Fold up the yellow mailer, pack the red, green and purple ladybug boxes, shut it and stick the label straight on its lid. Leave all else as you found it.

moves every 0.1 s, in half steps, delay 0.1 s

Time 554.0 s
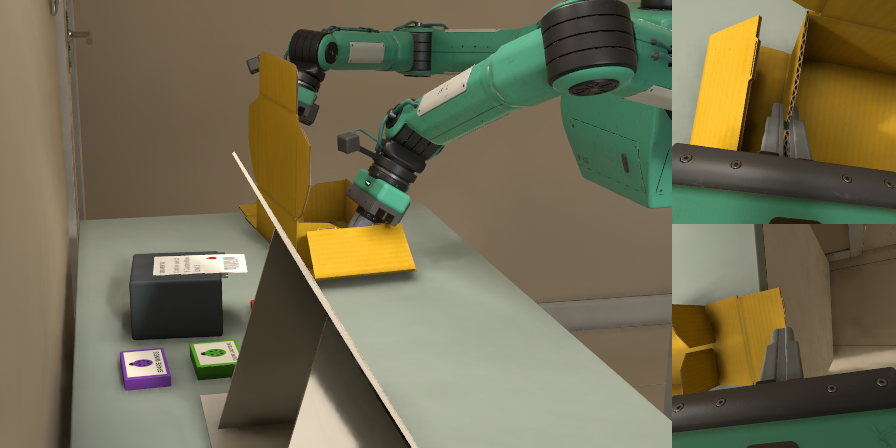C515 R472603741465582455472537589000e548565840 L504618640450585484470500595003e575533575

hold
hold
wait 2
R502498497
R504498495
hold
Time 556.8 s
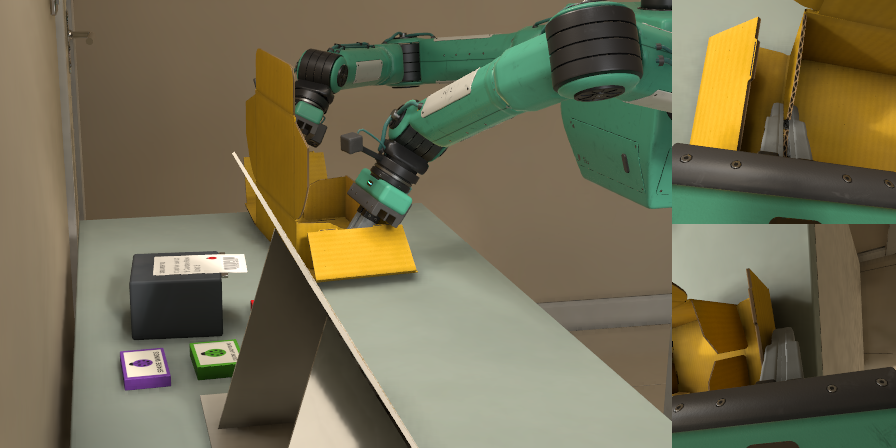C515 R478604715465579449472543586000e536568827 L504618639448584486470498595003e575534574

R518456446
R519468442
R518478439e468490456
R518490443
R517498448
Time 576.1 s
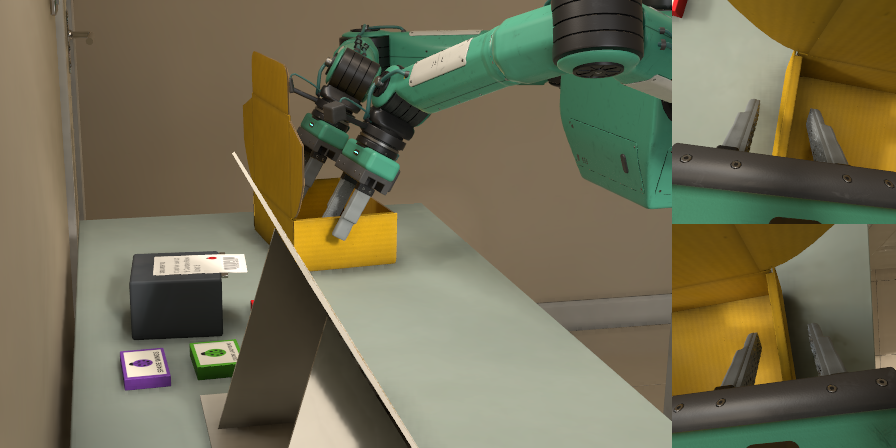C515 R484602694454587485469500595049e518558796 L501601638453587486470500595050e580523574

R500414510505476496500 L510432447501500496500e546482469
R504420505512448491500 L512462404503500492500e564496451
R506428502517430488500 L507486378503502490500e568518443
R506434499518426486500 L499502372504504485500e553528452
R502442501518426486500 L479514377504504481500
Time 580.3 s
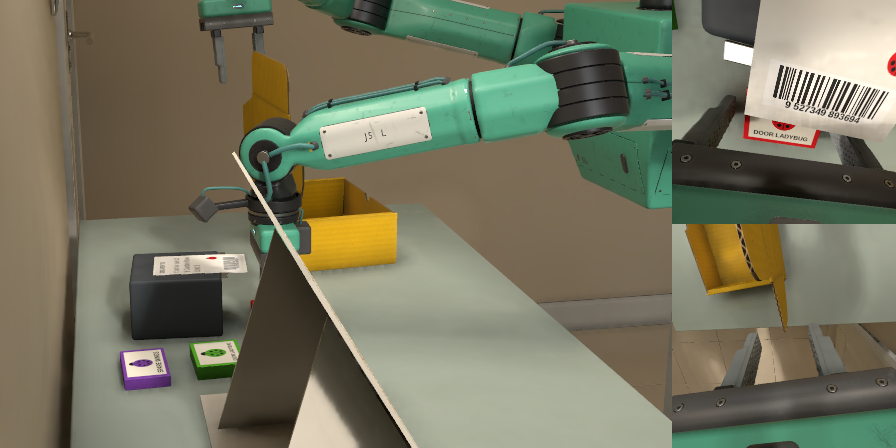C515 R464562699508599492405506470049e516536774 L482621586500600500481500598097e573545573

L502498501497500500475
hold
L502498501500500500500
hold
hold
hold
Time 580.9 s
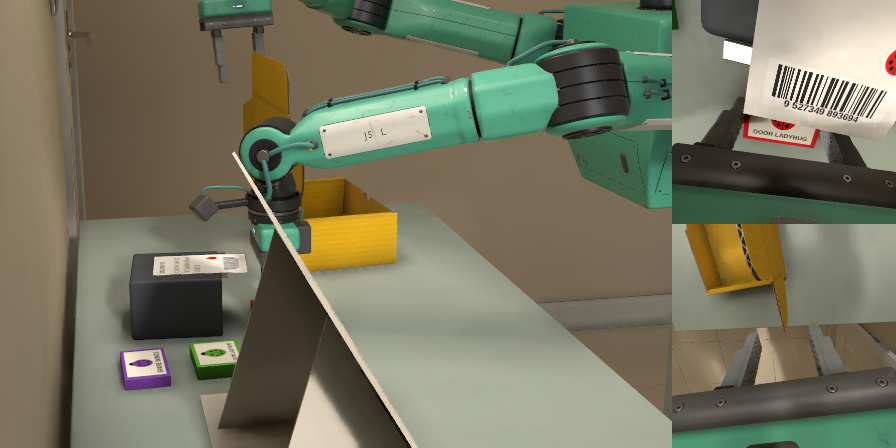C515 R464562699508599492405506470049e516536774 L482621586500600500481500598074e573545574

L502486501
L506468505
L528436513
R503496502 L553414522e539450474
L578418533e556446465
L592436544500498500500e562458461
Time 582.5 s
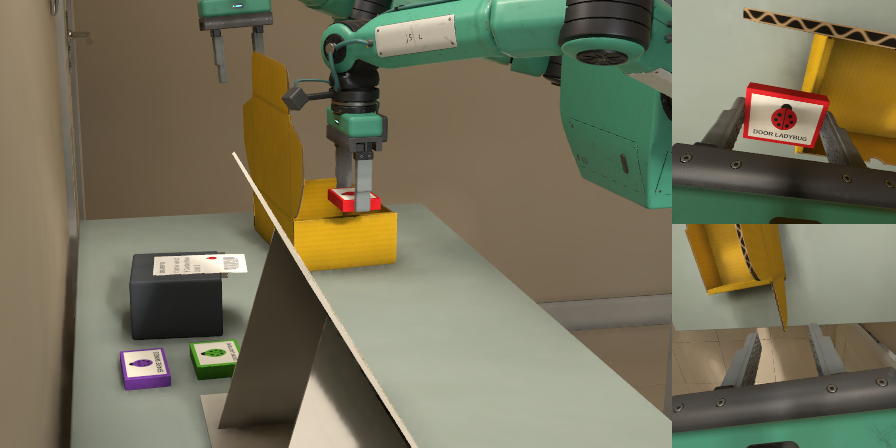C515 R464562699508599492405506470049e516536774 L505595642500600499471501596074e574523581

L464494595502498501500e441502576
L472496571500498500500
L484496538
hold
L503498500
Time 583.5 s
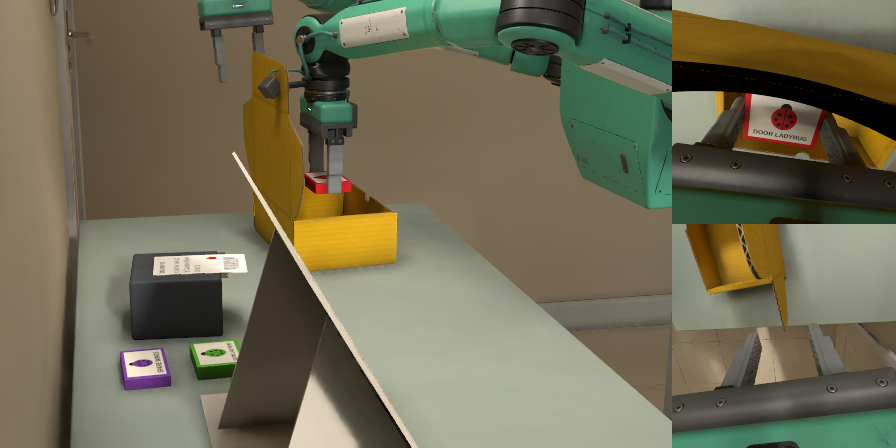C515 R464562700508599492405506470049e516536774 L499598658500600500470500595074e564526593

L503584500502502501500e484542501
L503578500e486540502
L503562500e488534503
L503542500
L503526500
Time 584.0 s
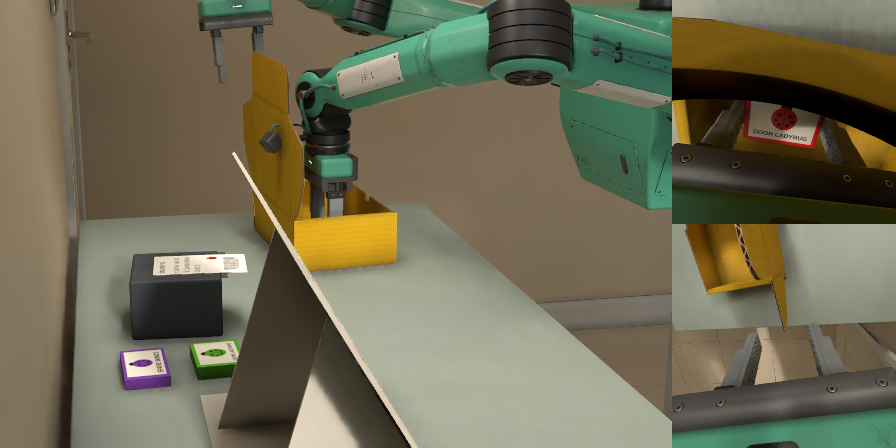C515 R464562700508599492405506470049e516536774 L499618658500600500470500596074e561534593

L503510500
L503502500
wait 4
L501498498
hold
hold
hold
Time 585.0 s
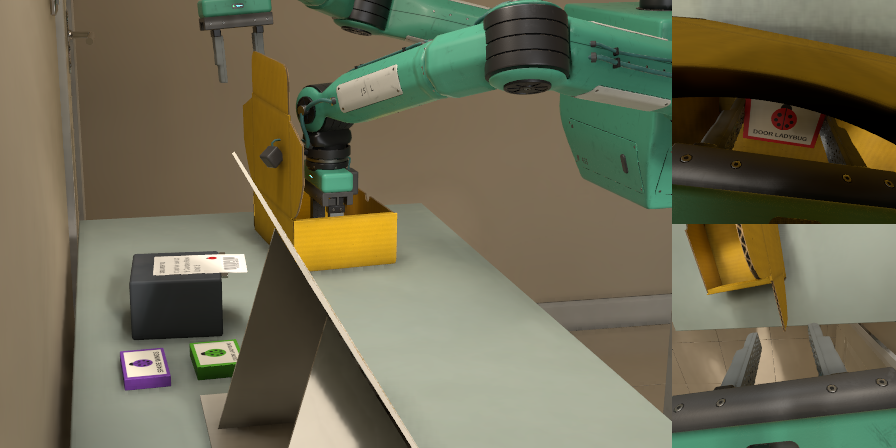C515 R464562700508599492405506470049e516536774 L499620657500600500471500596074e561535593

L502498501500500500516
hold
hold
hold
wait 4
L503480500
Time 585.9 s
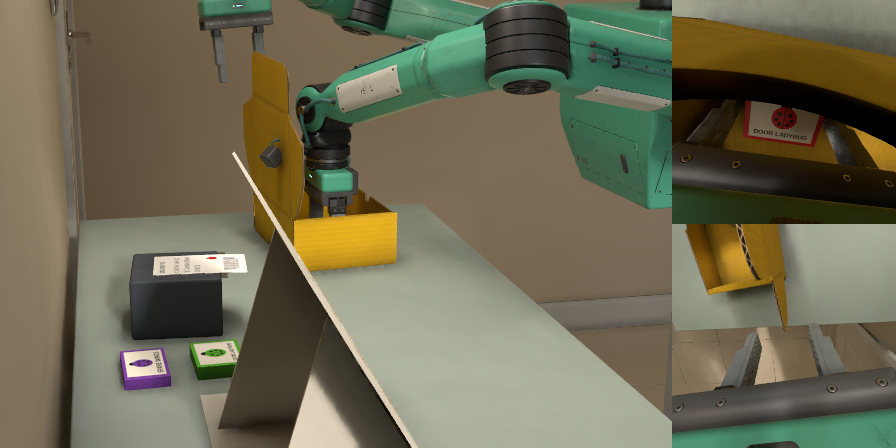C515 R464562700508599492405506470049e516536774 L499620657500600500471500596090e560535593

L503446500
L503414500e512460501
L503394500e515450504
L511404476499500504500
L525436429496500512500
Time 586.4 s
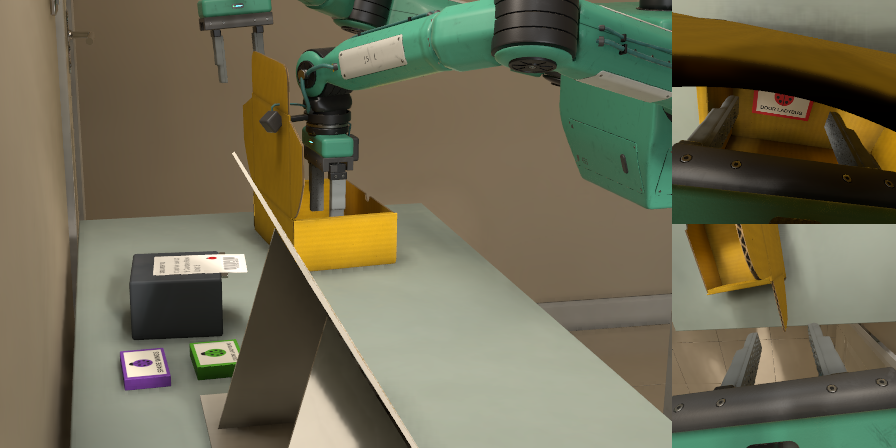C515 R464562700508599491405506470049e516536774 L499599656498600500471499596090e566525591

L534466391494502518500e573482415
L529478374494504521500e583488412
L517482370494504521500e583498419
L506484372493502520500e575510429
L493484372493502520500e568518439
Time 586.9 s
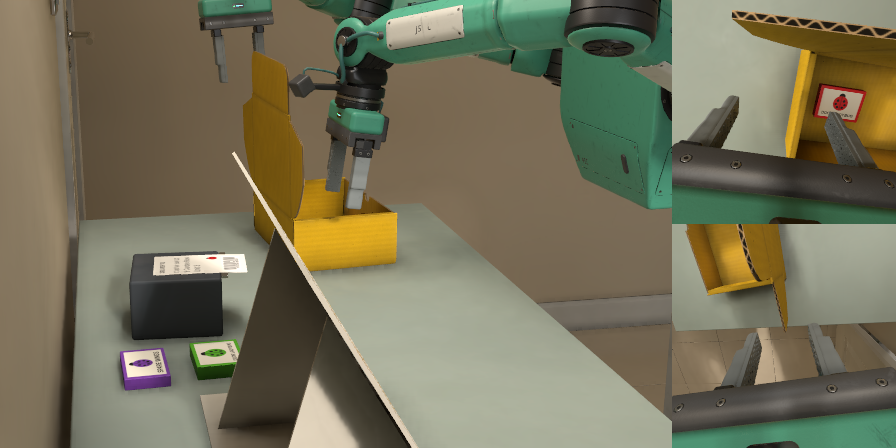C515 R465562699508599492405506470049e516536774 L505593627482598496473499596090e588522568

L480486373494502518500e559520452
L470488373495502516500e546522462
L461486378494502515500e530524473
L453490382495500514500e516524482
L446496385496500512500e502524491
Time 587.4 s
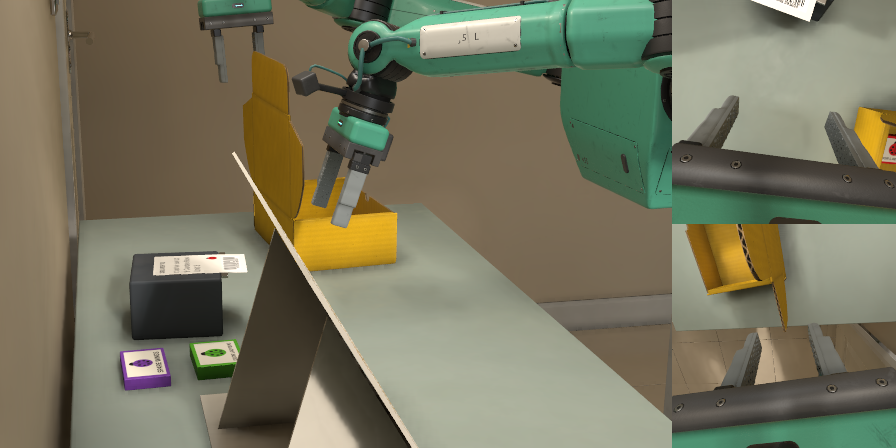C515 R464562699508599492405505470049e516536774 L497590593466594492475499597090e600528558

L438504389494502511500e486526499
L433510392496502509500e470530507
L429520397497500508500e456532515
L427530403498500506500e443540522
L434538418e438542529
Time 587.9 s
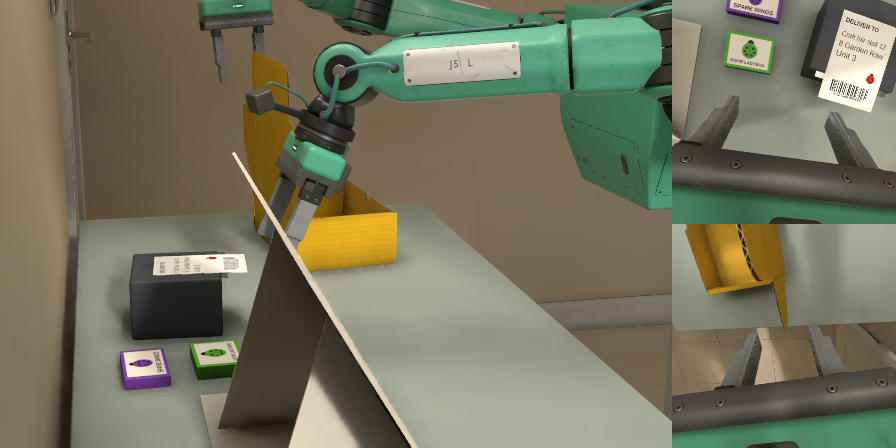C515 R464562699508599492405505470049e516536774 L479593563459591490476500597090e593536560

L448540436498500503500
L466528462
L485512486
hold
hold
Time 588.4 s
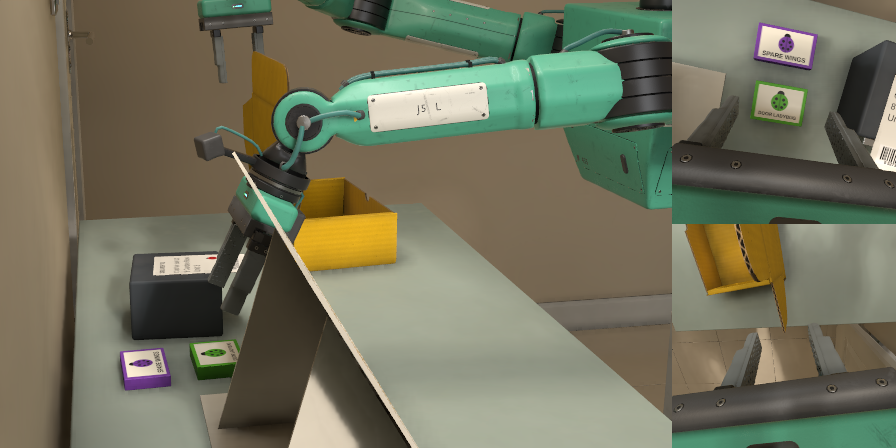C515 R464562699508599492405506470049e516536774 L469601550457590490476500597090e586542563

hold
hold
hold
L501498506
hold
hold
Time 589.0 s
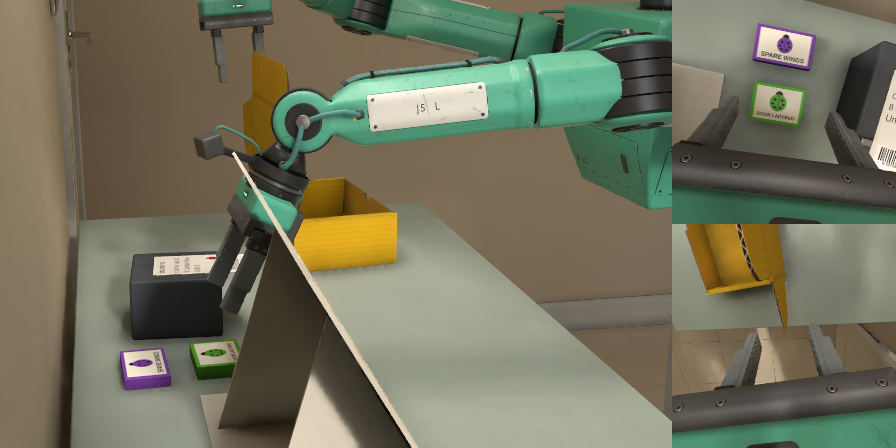C515 R464562699508599492405506470049e516536774 L469601551457590489476500597090e585542564

hold
L498510499500500500507
L495526494
L493542492
L493548492
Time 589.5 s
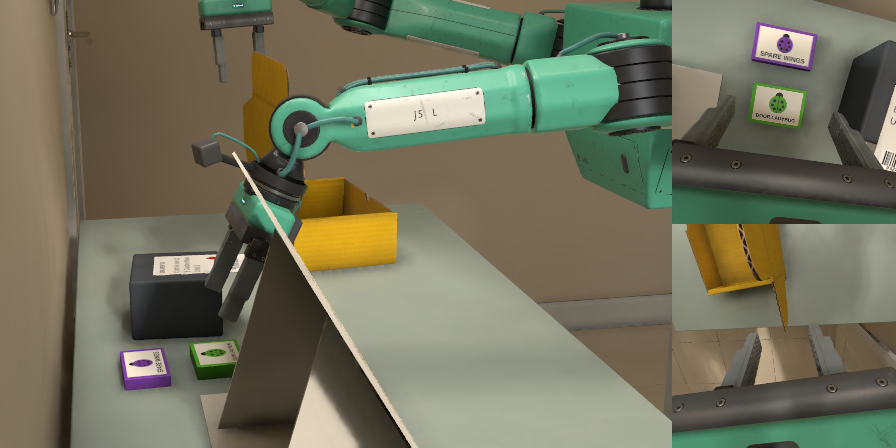C515 R464562699508599492405506470049e516536774 L468605550458590490476500597097e584545564

L495552496
L498550499
L502540501e486520509
L502528501
L502510501
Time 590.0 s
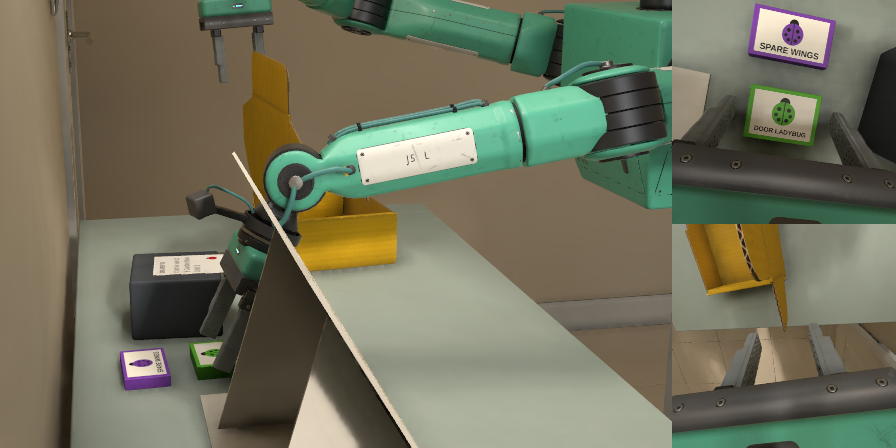C515 R464562699508599492405506470049e516536774 L466618549458590490476500597097e581551565

hold
hold
L503498502
L503498502500500500474
hold
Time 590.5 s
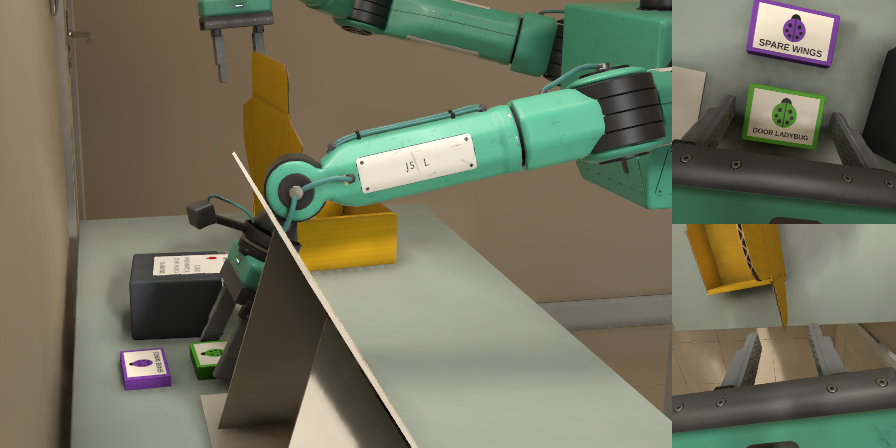C515 R464562699508599492405506470049e516536774 L466619549457590490476500597086e581551565

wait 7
L503496500
hold
L503496502
hold
L503494502
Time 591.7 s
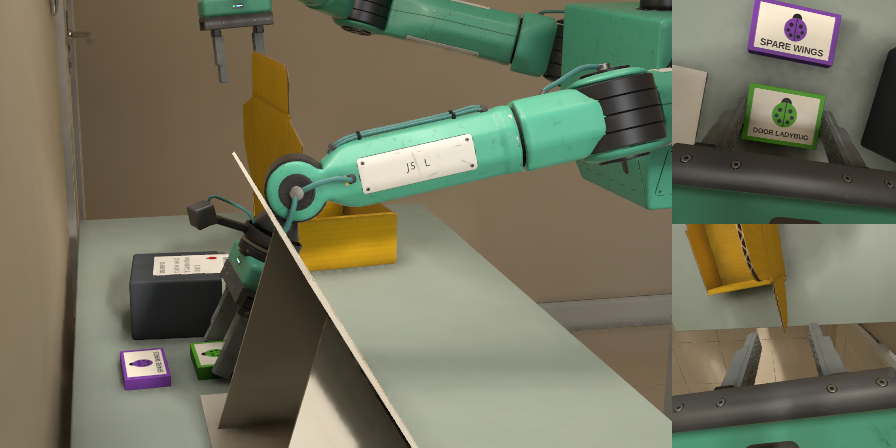C515 R464562699508599492405506470049e516536774 L467619549458590490476500597074e582551565

L502482501
L506466505
L531442526
L560426550
L580428567e570444463
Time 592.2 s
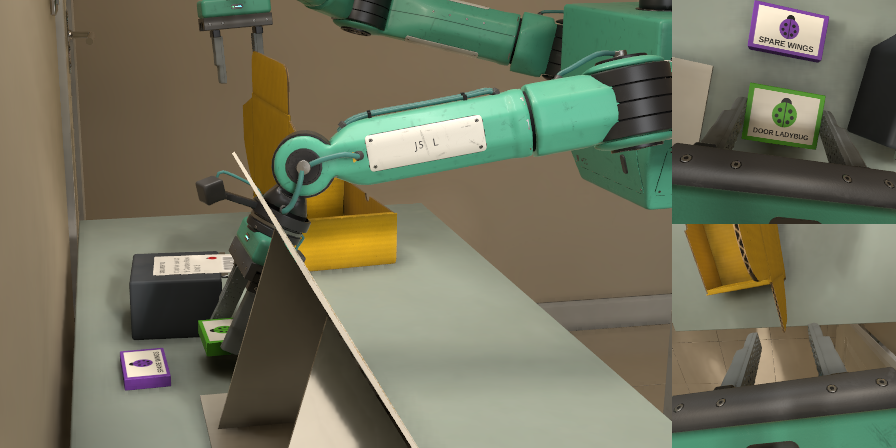C515 R464562699509599492405506470049e516536774 L473609553457590489476500597074e589544560

L589442579500498500500e568448469
L587454587e564460475
L584460595503498500500e554470481
L577464600e538476489
L572464604501498498500e522476497
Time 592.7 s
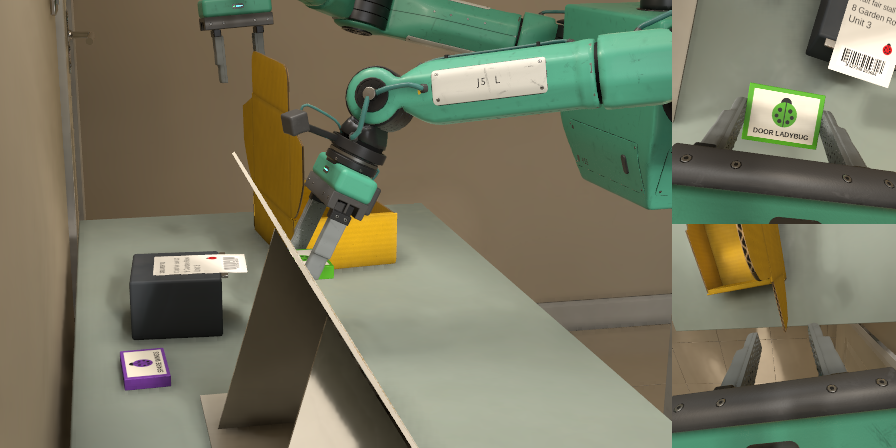C515 R464562699508599492405506470049e516536774 L497595579457590489474500597074e607533553

L565466611e509474504
L554468618501498498500e490472513
L541472623e470468523
L528476626500498500500e452466534
L515482631500498500500e436464545
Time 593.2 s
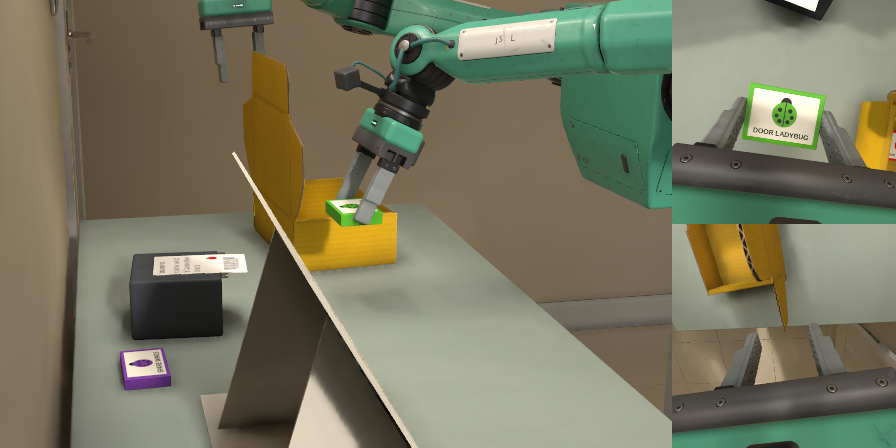C515 R464562699508599492405506470049e516536774 L508589607457590488472500596074e604525557

L503488632501498498500e422466557
L490494630501498498500e413470570
L480502630e407478578
L471512626e407486585
L467518620e409496589
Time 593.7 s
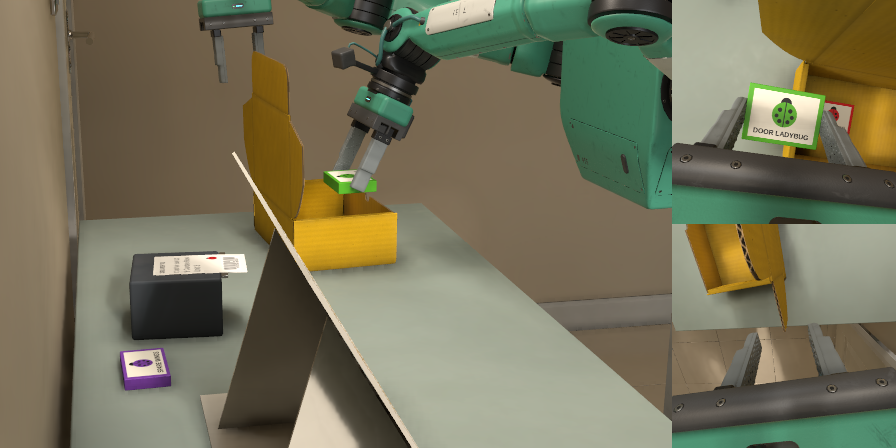C515 R464562699508599492405506470049e516536774 L503589644458590487471500596074e582517576

L469520602e424506578
L475518576e443510562
L487510540
L499502512
hold
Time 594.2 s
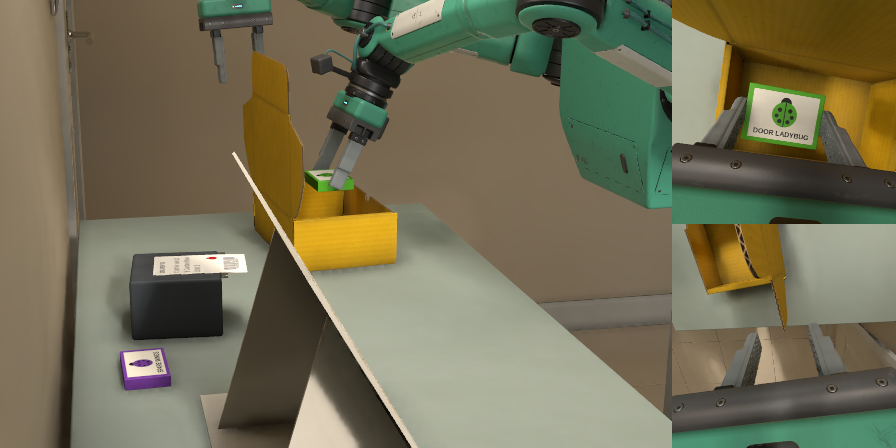C515 R464562700508599492405506470049e516536774 L499593658458590487471500596074e570517589

hold
hold
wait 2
L501498498
hold
hold
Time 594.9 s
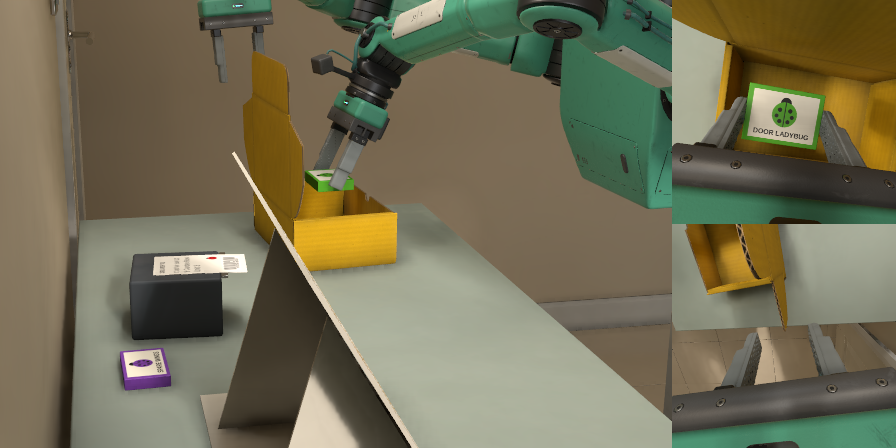C515 R464562700508599492405506470049e516536774 L499593658458590487471500596074e570518589

hold
L503520500499498502500
L501542498
L501562498
L501570498e480534507
L503566500
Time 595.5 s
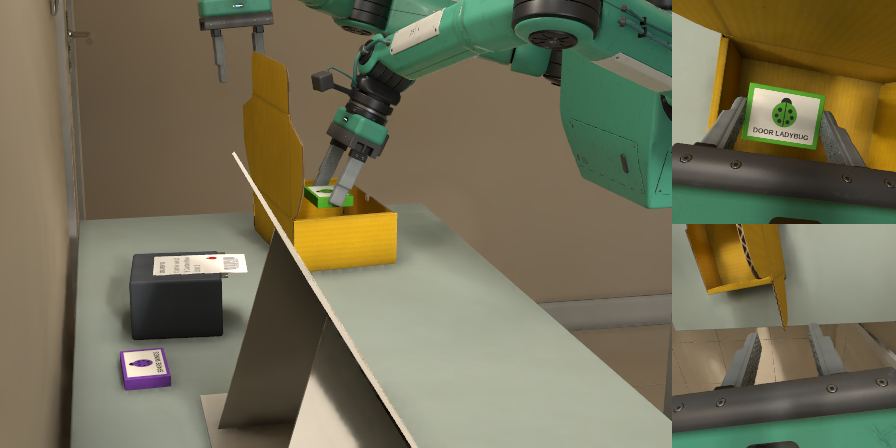C515 R464562700508599492405506470049e516536774 L499605657458590487470500595074e567523590

L503550500
L504536501
L503524500
L503512500
hold
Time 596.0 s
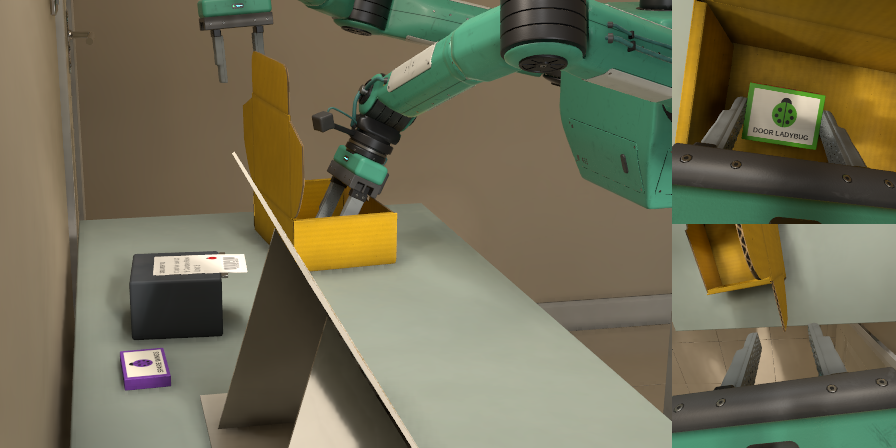C515 R464562700508599492405506470049e516536774 L499615657458590487470500595074e565529590

hold
L502498501500500500516
hold
hold
hold
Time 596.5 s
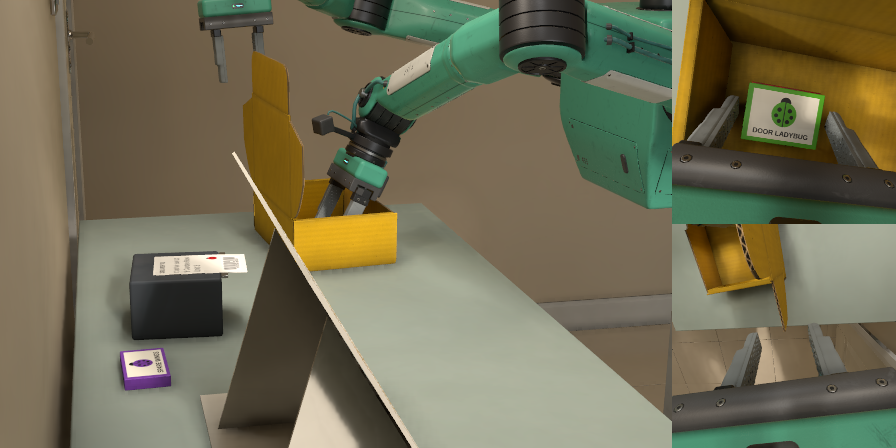C515 R464562700508599492405506470049e516536774 L499615657458590487470500595090e564529590

L501478498
L501446498e512472497
L503422500e518462496
L504418501e520462497
L509426484502516501500e534474471
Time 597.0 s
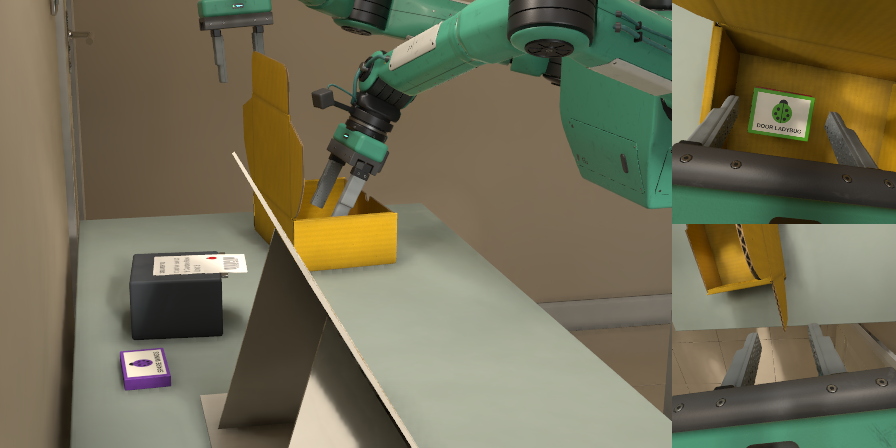C515 R464562700508599492405506470049e516536774 L499599657458590487472500596090e568521589

L518434453503544500500e566490425
L525444426504564501500
L528456416504574501500
L522460414503576502500
L513462415503576502500
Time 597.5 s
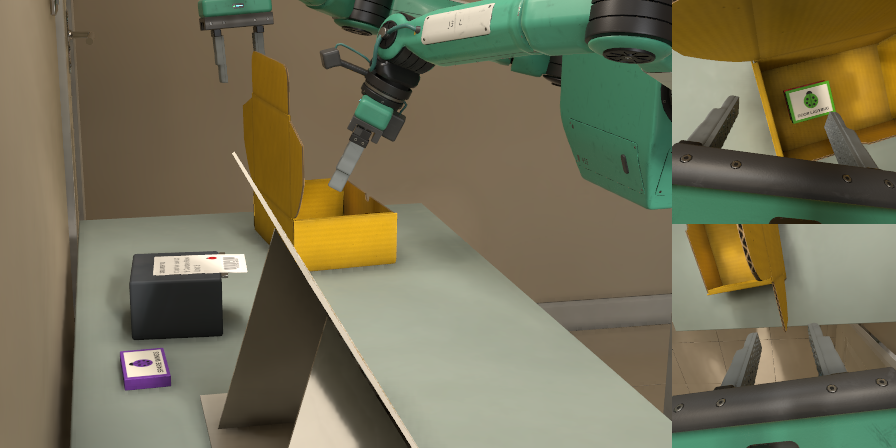C515 R465562699508599492405505470049e516536774 L504587639457589515526497597090e591525564

L501456416503576502500e558562443
L483450415503576502500e524560468
L466442422502576501500
L448436436503576502500
L446440455503570502500
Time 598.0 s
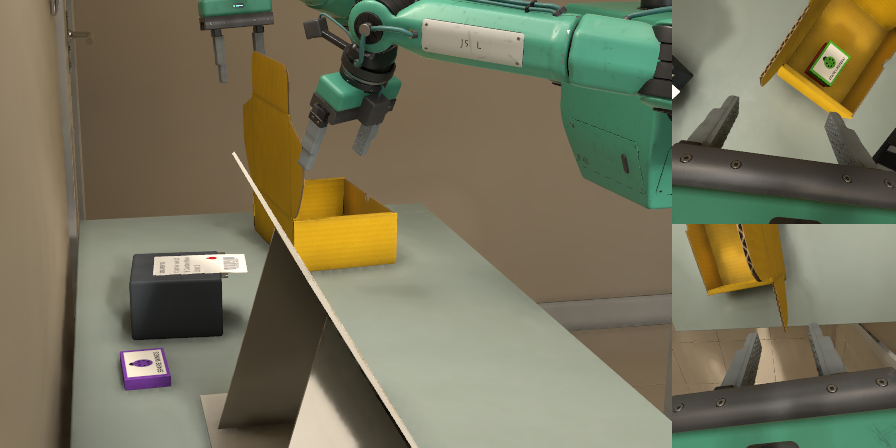C515 R464562699508599492405505470049e516536774 L498572618477587543582494557090e596537558

L459454472502558501500
L475472486500540503500
L492488497
hold
hold
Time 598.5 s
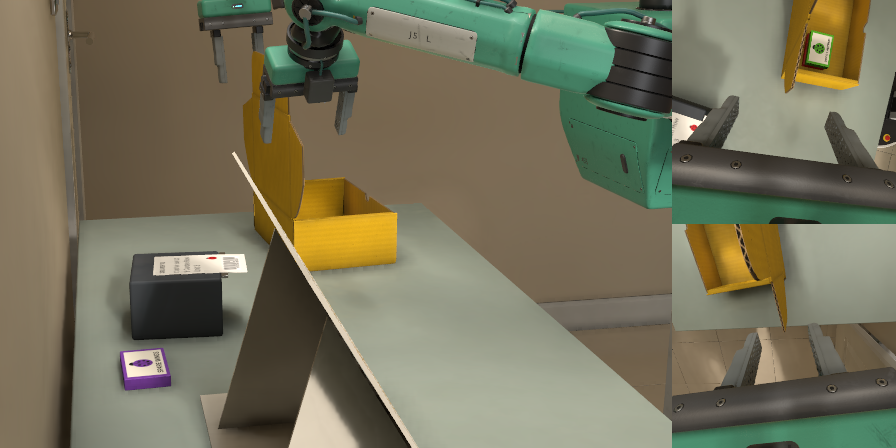C515 R464562699508599492405506470049e516536774 L491566613489586550595495530090e586538564

hold
hold
L500498503
L499498504
hold
hold
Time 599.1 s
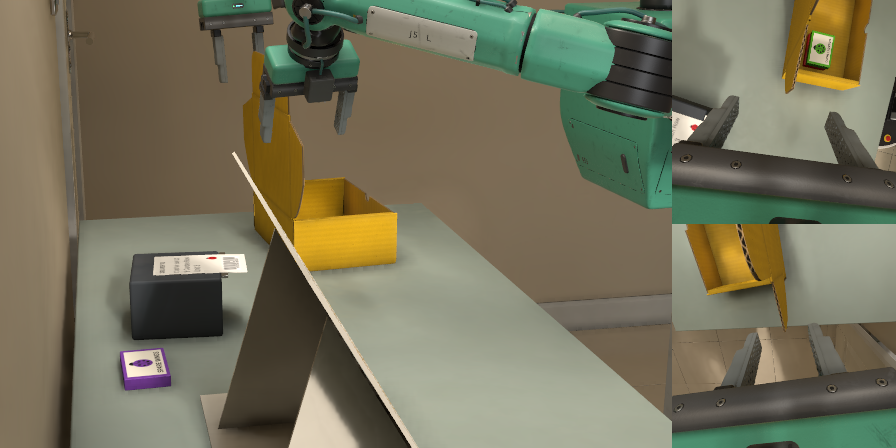C515 R464562699508599492405506470049e516536774 L491566614489586549595495530090e586538564

hold
L484510475499488502517e495500504
L461522448500472503500e500508500
L442532424502456507500e500514497
L431542408503446510500
L427542401502440511500
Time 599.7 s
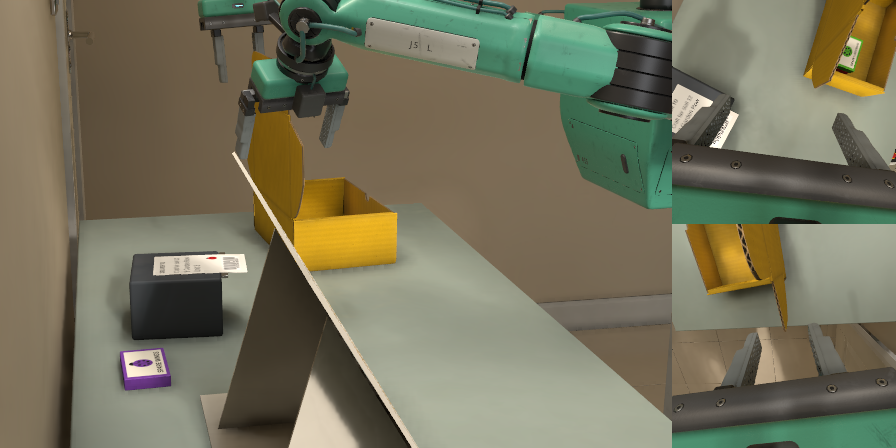C515 R464562699508599492405506470049e516536774 L481572601475585546585497552107e587540563

L427542401502438511500
L429544397502434511500e489516504
L431546396502432511500e480516510
L436546395502432511500e476516515
L439550394502430511500
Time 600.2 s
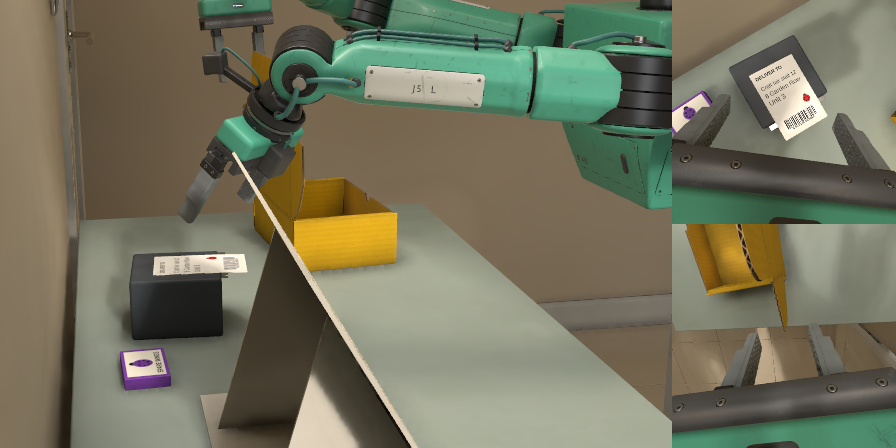C515 R464562699508599492405505470049e516536774 L460586571444580521536501593107e584545564

L444550391500428513500
L449552394500430513500
L463542410502442511500
L473534432501456508500
L488516463499474504500
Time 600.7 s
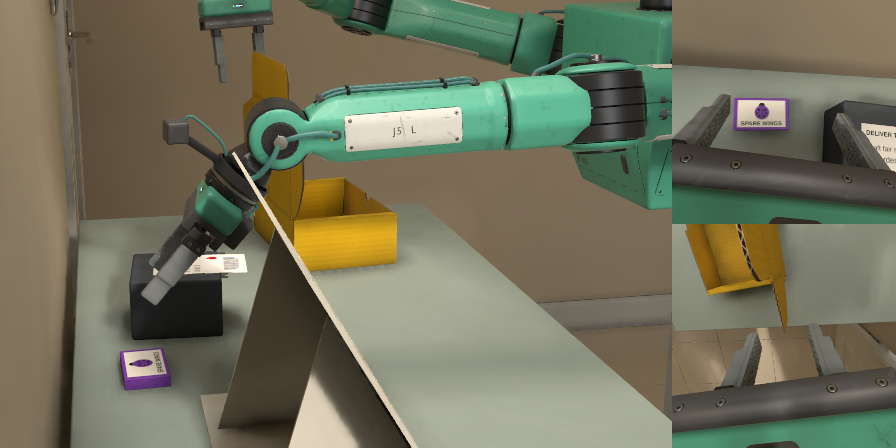C515 R464562699508599492405506470049e516536774 L448598546435575490484500599107e575551571

L497504490
hold
hold
hold
hold
L504496505
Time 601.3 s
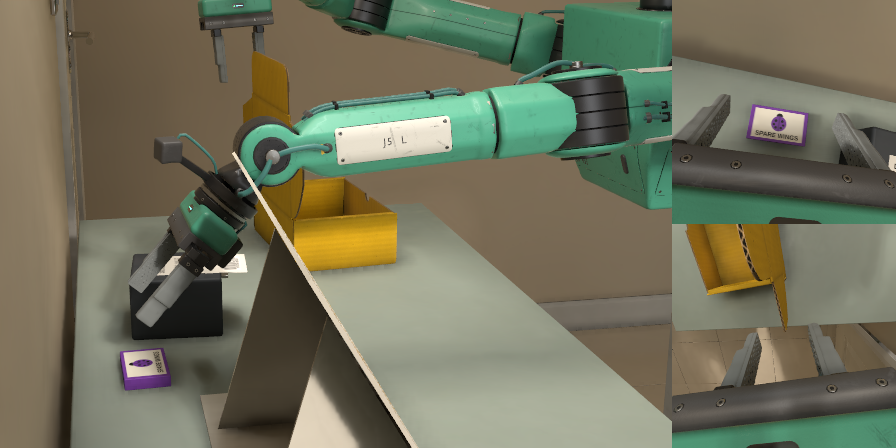C515 R464562699508599492405506470049e516536774 L446600543435575485477500597107e574552572

hold
hold
hold
L503510502
L502526501e488514513
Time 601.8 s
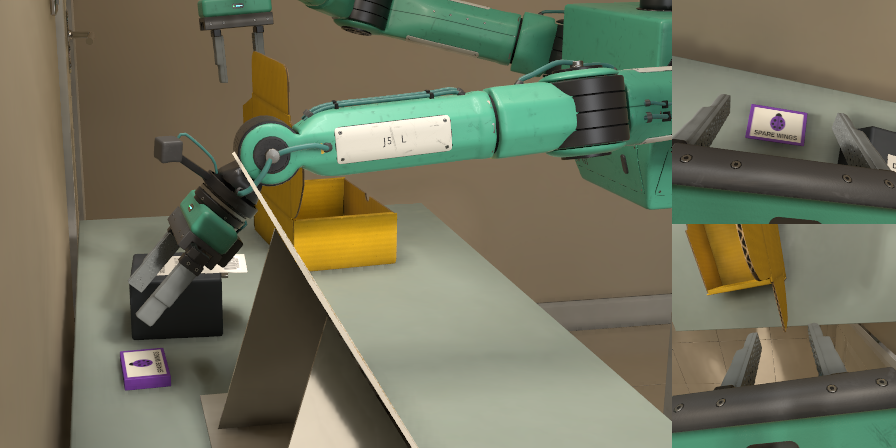C515 R464562699508599492405506470049e516536774 L447602543435575485477500597107e574552572

L500542503
L500550503
L502554504
L503552502
L503540502
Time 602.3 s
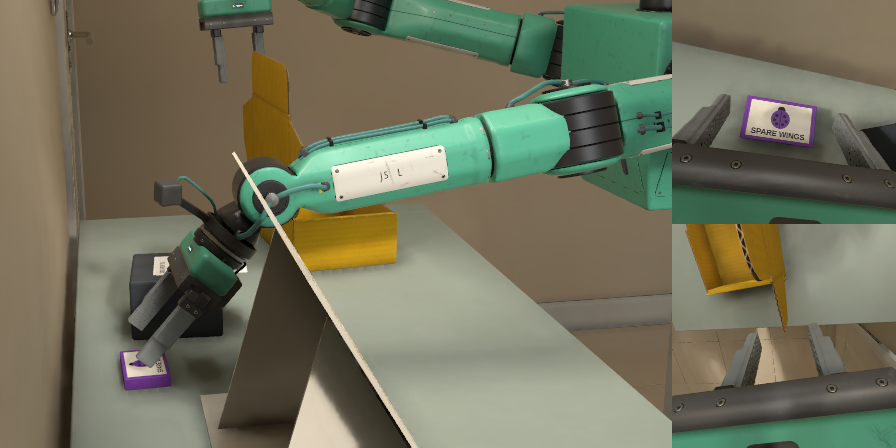C515 R464562699508599492405506470049e516536774 L446616543435575485477500597107e572559574

L503528502
L503512502
hold
hold
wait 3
L506496502
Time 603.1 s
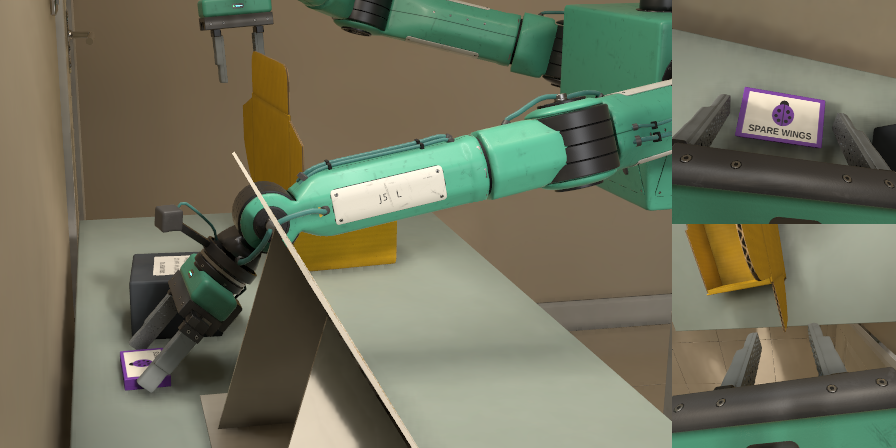C515 R464562699508599492405506470049e516536774 L446619543435575485477500597107e571561574

hold
hold
hold
L503496502499500502474
hold
hold
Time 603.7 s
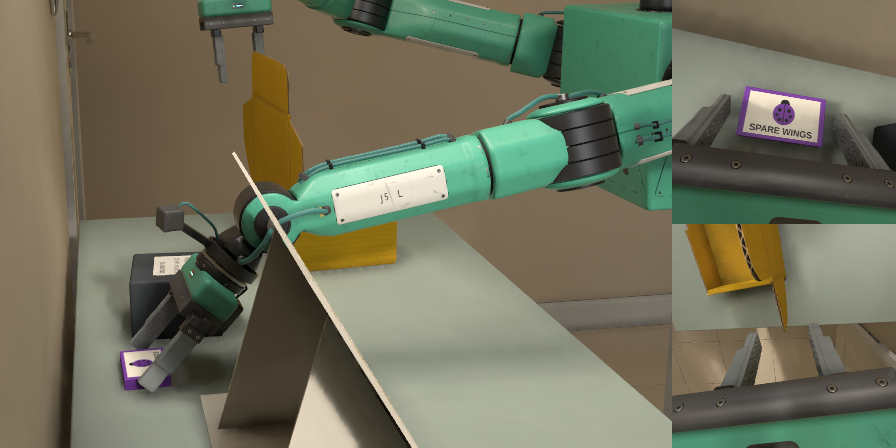C515 R464562699508599492405506470049e516536774 L446619543435574484477500597085e572561573

hold
hold
hold
L502482504
L508464506
L531436516e533450470
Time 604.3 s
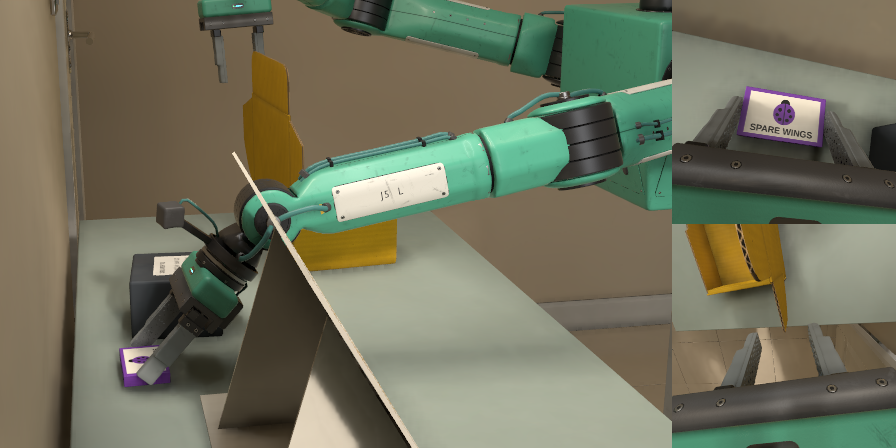C515 R464562699509599492405506470049e516536774 L447614544435574484477500597084e573559573

L557416528e558424449
L580416543
L594430555
L595442563501500498500
L593448569e575454466
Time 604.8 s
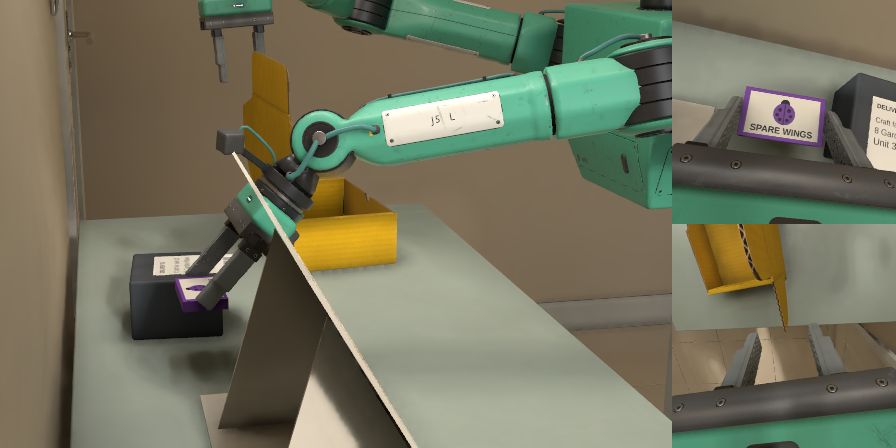C515 R465562699508599492405506470049e516536774 L469595556435574484476500597084e595540557

L591454575501498498500
L591456583
L586460589
L581462593e539478492
L573466599501498498500e524476498
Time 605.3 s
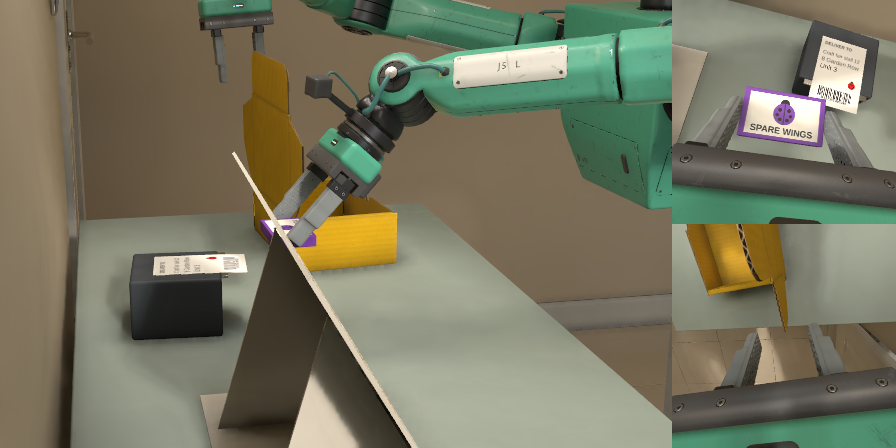C515 R465562699508599492405506470049e516536774 L490586576435574483475500597084e612532551

L568470606e510476503
L559476612500498500500e493476510
L550480617500498500500e474472518
L541488623e454470528
L531494626501498498500e440466537
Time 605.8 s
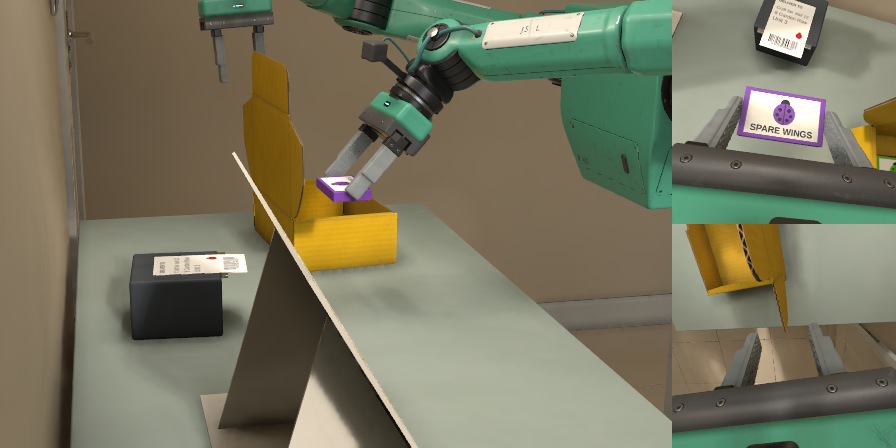C515 R464562699508599492405506470049e516536774 L506580609436574482473500596084e610525555

L518502626e423468550
L505510626500498500500e410470560
L494518625e399478572
L485524624e397486581
L474532618e397498588
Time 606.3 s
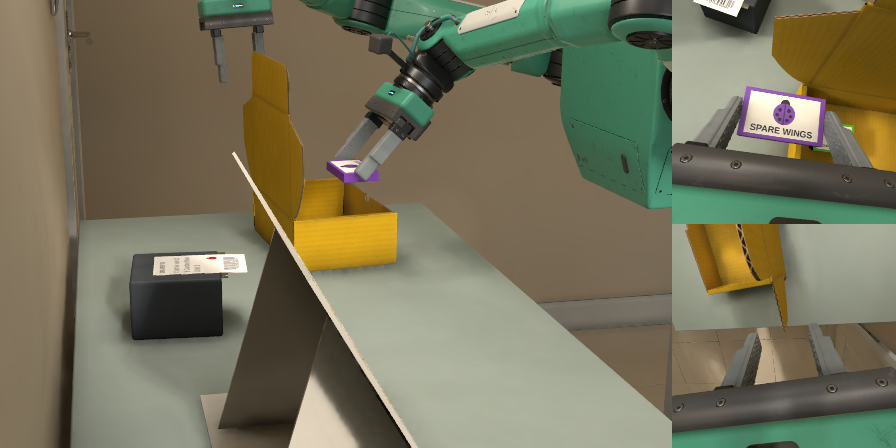C515 R464562699508599492405506470049e516536774 L505585641436574480471501596084e586518572

L469536609500498500500e403508590
L469536592e420514580
L475528571e443516562
L487514538e470512533
L497502510
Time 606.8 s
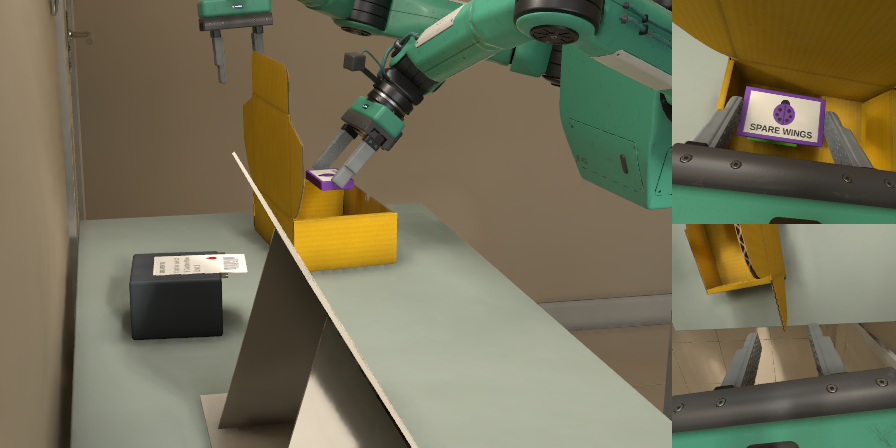C515 R464562700509599492405506470049e516536774 L498592660437575479470501595084e568520590

hold
hold
hold
hold
L501500498
L501500496
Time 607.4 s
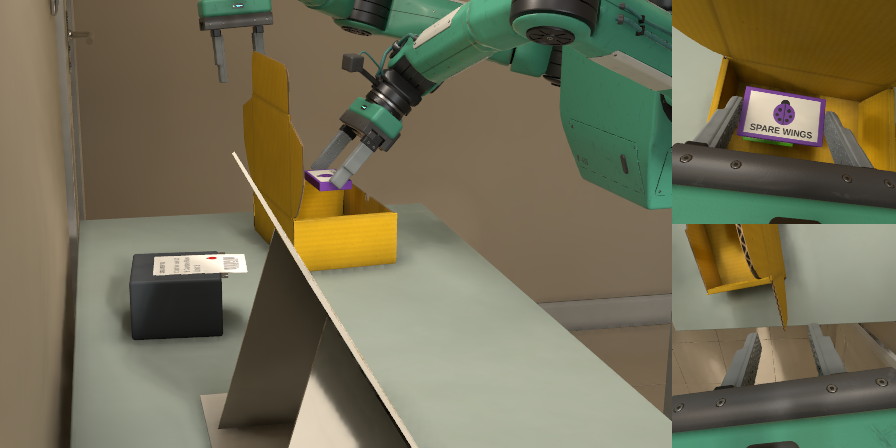C515 R464562700508599492405506470049e516536774 L498592659436574480470501596084e568520590

hold
hold
L502498501
hold
L502514501
L504542501502500501500
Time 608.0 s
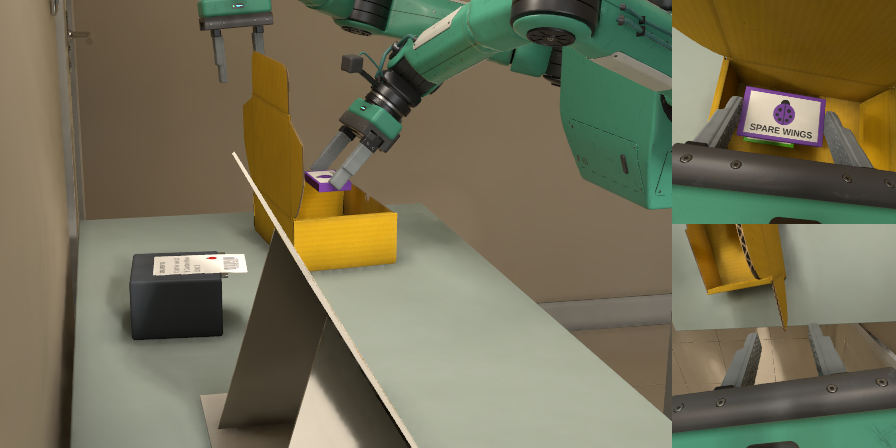C515 R464562700508599492405506470049e516536774 L498593659436574480470501595084e568521590

L504562501e482536501
L503568500e480538507
L503558500e482534507
L503540500
L502518501
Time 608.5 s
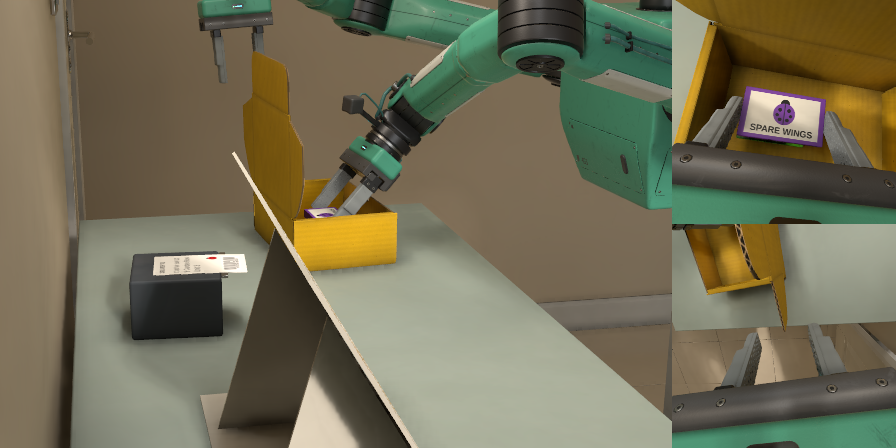C515 R464562700508599492405506470049e516536774 L498609659436574480470500595084e564529591

L504506501
L503500500
hold
hold
L502498501500500500516
hold
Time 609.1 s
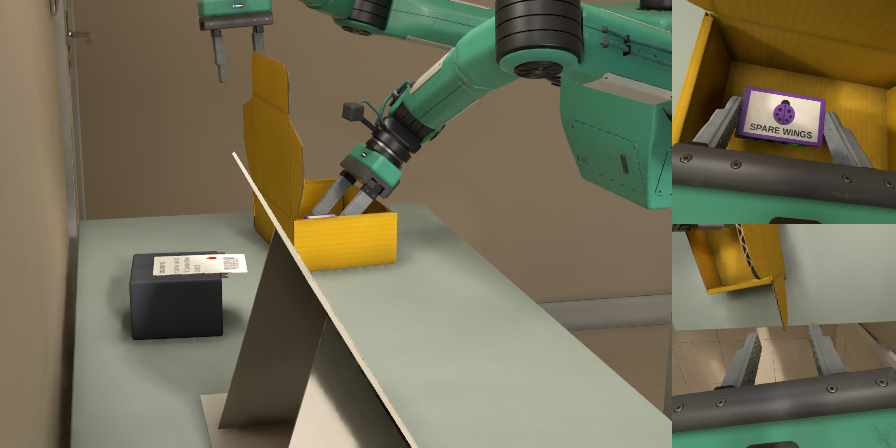C515 R464562700508599492405506470049e516536774 L498610659436574480470500595085e563530591

L503498500
hold
L503480500
L502446501
L502430501e517462498
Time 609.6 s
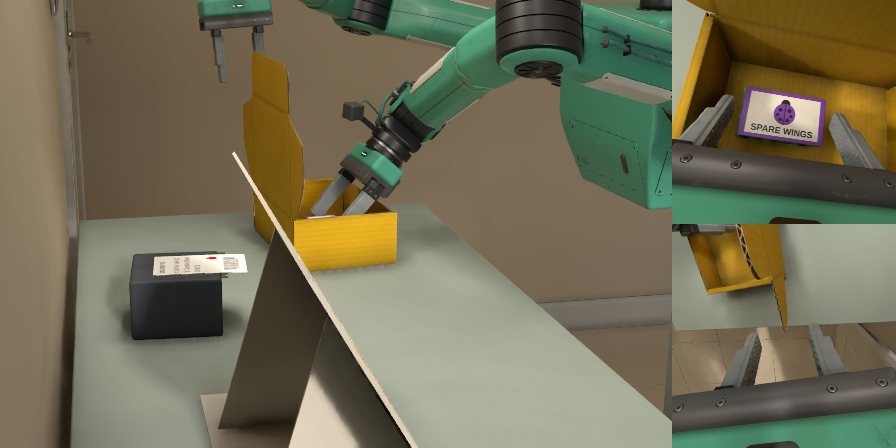C515 R464562700508599492405506470049e516536774 L498607659436574480470500595100e565527590

L503440500
L507452480500514497500
L518454449498542493500
L527454423497564490500e611492381
L529462414498572489500e623500385
